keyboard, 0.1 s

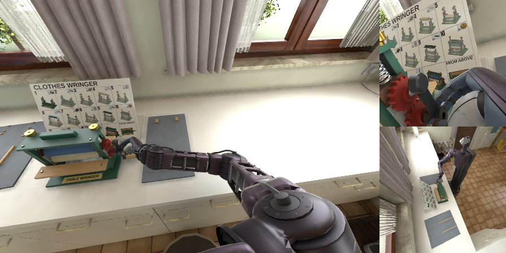R -286 474 326, -90 44 -8, -10 -1 99, 15, tips 11 25 103, 20 51 105, 4 55 105, -8 36 47, -18 35 42. Base. Head -28 46. Camera 564, 0 72 69, 100 0 0

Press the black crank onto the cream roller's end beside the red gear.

> a1 f1 x14 thumb 2 0 0
